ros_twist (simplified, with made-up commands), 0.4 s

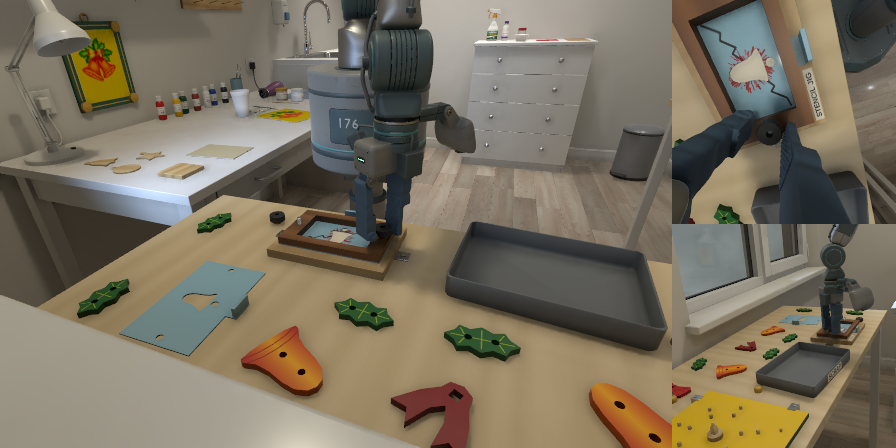R 576 147 46, -1 -1 -100, -72 69 0, 38. Base. Camera 1124 212 340, -85 -24 -47, -26 97 -3

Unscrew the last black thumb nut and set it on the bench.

twist: {linear: {x: 0.034, y: 0.010, z: 0.002}, angular: {x: -0.01, y: -0.02, z: -2.11}}
gripper: {position: 0.038}
cmd_vel: {linear: {x: 0.000, y: 0.000}, angular: {z: 0.000}}
